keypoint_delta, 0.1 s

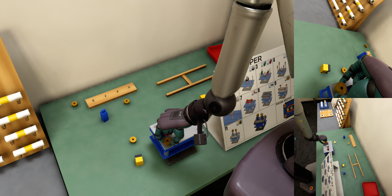R 65 678 449, -2 100 1, -96 -2 28, 9, tips 14 30 124, 15 64 125, 7 45 62, -10 43 56, -22 42 51. Camera 807, 0 73 68, 100 0 0

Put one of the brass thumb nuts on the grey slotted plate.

R499501501491499499510499498t500510497i501490497m500500500r500500500l500500500
